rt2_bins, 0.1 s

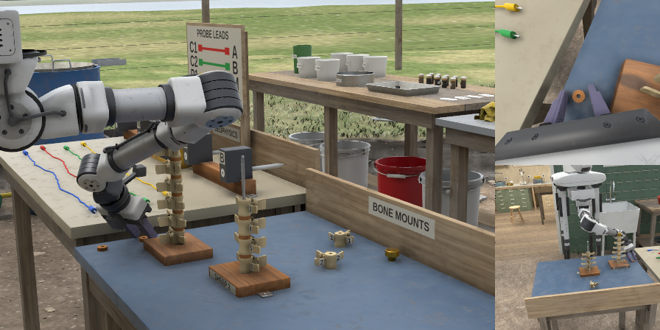R 596 293 17, 58 27 -77, 42 -91 0, 40. Base. Camera -126 -1349 546, 51 83 -21, 85 -53 -3

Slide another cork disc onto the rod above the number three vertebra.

0 128 128 128 128 128 128 255 128 128 128
